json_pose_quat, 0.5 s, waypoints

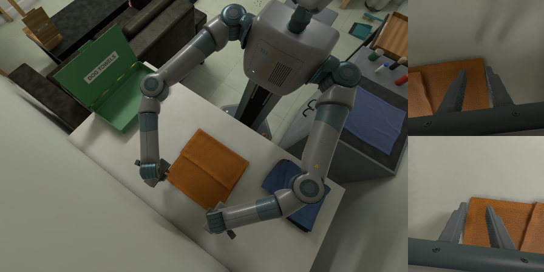R 730 -167 59, -9 0 -100, -100 0 9, 39. L 731 156 60, -9 0 -100, 100 0 -9, 38. Base. Camera 754 69 1112, -29 -17 -94, -58 81 3
{"right": {"position": [0.730, -0.167, 0.059], "rotation": [0.033, 0.706, -0.707, -0.030], "gripper": 0.039}, "left": {"position": [0.731, 0.156, 0.060], "rotation": [0.031, -0.708, -0.705, 0.034], "gripper": 0.038}, "base": [0.000, 0.000, 0.000]}

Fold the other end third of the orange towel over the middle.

{"right": {"position": [0.729, -0.164, 0.013], "rotation": [0.020, 0.704, -0.710, -0.018]}, "left": {"position": [0.731, 0.160, 0.013], "rotation": [0.018, -0.709, -0.705, 0.020]}}
